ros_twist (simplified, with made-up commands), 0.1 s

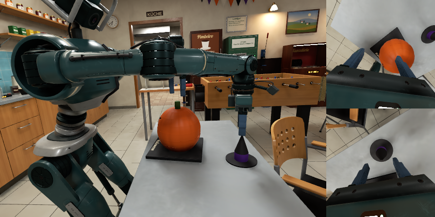R 610 -91 121, 1 1 -100, -25 -97 -2, 68. L 392 109 223, 0 0 -100, 50 -86 0, 89. Base. Camera 410 -699 350, -10 97 -24, 99 9 -6

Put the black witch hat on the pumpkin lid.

right_twist: {linear: {x: 0.000, y: 0.000, z: 0.000}, angular: {x: 0.00, y: 0.00, z: 0.00}}
right_gripper: {position: 0.068}
left_twist: {linear: {x: -0.004, y: 0.236, z: -0.005}, angular: {x: 0.05, y: -0.05, z: 0.00}}
left_gripper: {position: 0.110}
cmd_vel: {linear: {x: 0.000, y: 0.000}, angular: {z: 0.00}}
